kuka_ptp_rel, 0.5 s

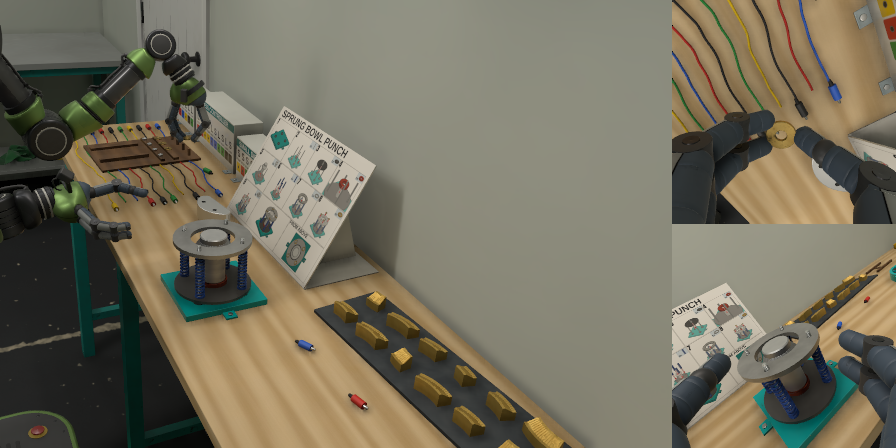R joints -59 -51 134 -106 -55 -148, 343 -224 186, 85 -53 -7, -52 -79 -33, 86, tips 0 -52 146, 12 51 146, -12 51 147. L joints 5 23 109 24 -98 151, 598 220 160, -1 1 -100, 82 -57 -2, 15, tips 0 17 144, 12 -16 146, -12 -16 146. Torso joints 638. Base. Camera 64 -1441 783, 46 77 -44, 87 -48 9

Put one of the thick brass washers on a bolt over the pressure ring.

R: GRIP(85.9)
L: PTP_REL {A1 -12.46, A2 3.20, A3 0.09, A4 3.03, A5 -4.79, A6 -2.31}
L: GRIP(0.5)
